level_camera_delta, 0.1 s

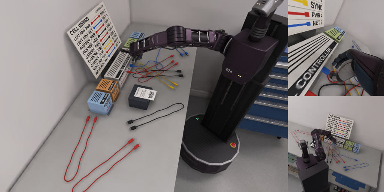R -69 745 1006, -18 98 7, 27 -2 96, 20, tips 12 23 105, 20 56 106, 5 56 106, -8 33 53, -18 33 48. Base. Camera 831, 0 73 68, 100 0 0

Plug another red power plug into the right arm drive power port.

R501500500500500500501t499500500m500500500r499500501l500500502 B500500500
